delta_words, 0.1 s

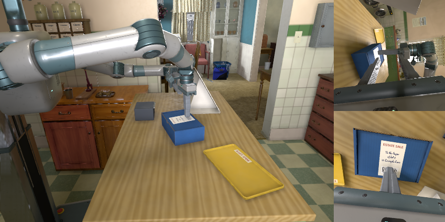R 89 426 967, 3 100 1, -29 0 96, 0. L 63 334 1145, 24 17 -95, 5 -98 -17, 60. Base. Camera 523, -1 39 92, 100 3 0

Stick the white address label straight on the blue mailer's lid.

R right 8 down 13 away 2 tipaway 0 L right 1 down 1 B500500500
